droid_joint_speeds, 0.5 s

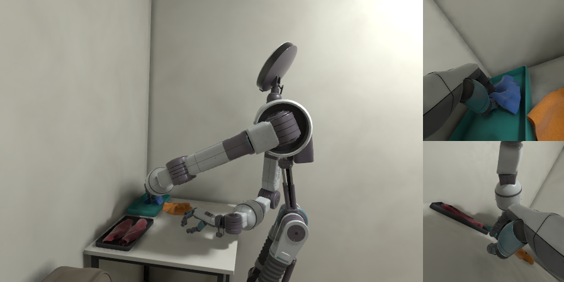R joints 8 16 -65 108 -78 -84 86, 429 47 54, 69 -20 -69, 66 -20 72, 20, tips 21 38 154, 30 78 155, 6 78 154. L joints 73 0 -100 51 104 -6 -33, 763 -318 32, 20 -35 -92, -45 80 -40, 0, tips 22 -48 152, 30 -69 154, 6 -69 153. Torso joints 553. Base. Camera 112 1401 704, 16 -98 -14, -98 -17 6

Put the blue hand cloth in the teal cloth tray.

[0.00, 0.00, 0.00, 0.00, 0.00, 0.00, 0.00, 0.83, 0.000, 0.000, 0.000, 0.000, 0.000, 0.000, 0.000, 0.000, 0.000, 0.15, -0.09, -0.25, -0.06, -0.08, -0.10, 0.36, 1.00, 0.000, 0.000, 0.000, 0.000, 0.000, 0.000, 0.000, 0.000, 0.000, -0.001, 0.000, 0.000, 0.000]
